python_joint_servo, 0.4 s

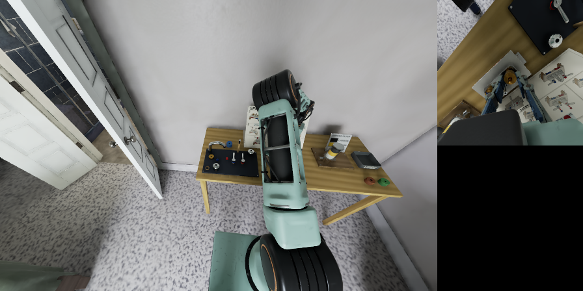R joints -11 57 -44 84 45 57 162, 581 -161 105, 0 0 -100, 45 89 0, 33. Torso joints 299. Base. Camera -3 143 739, 66 7 -74, 10 -99 0
arm.servo_j([-0.192, 1.000, -0.774, 1.463, 0.780, 1.001, 2.824])
arm.gripper.move(0.033)
torso.move(0.299)
base.move(0.000, 0.000, 0.000)

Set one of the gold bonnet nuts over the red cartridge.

arm.servo_j([-0.181, 0.998, -0.754, 1.463, 0.769, 0.991, 2.755])
arm.gripper.move(0.041)
